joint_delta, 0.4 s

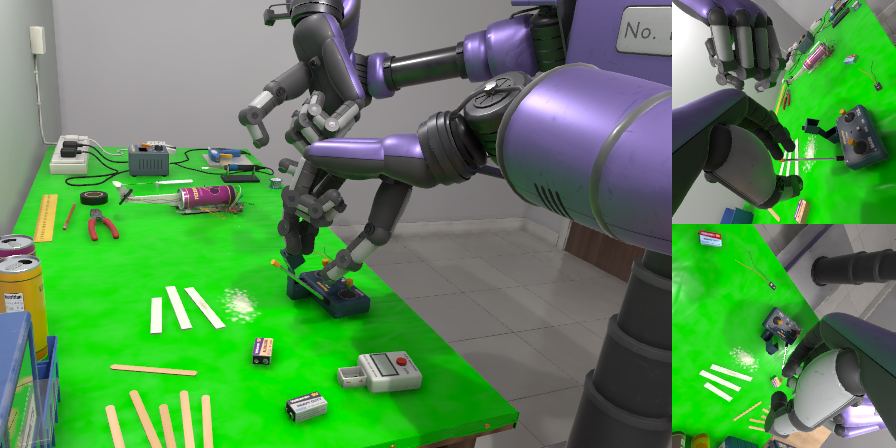R joints 64 49 -44 120 88 -94 -123, 696 -266 249, 68 35 -64, -72 19 -67, 15, tips 30 53 195, 29 113 198, 11 76 129, -18 71 115, -37 68 104. L joints 80 24 -89 119 31 -55 39, 656 -120 134, 37 -13 -92, -39 88 -28, 44, tips 26 -47 217, 41 -117 219, 11 -117 219, -18 -70 116, -38 -68 104. Torso joints 414. Camera 935 550 443, -39 -86 -33, -92 38 10

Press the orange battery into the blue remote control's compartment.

R475520499565471561374499t500499501i500498499m500501500r500500500l501500500 L500481519480515426569501t500500500i500500500m500500500r500500500l501500500 T499
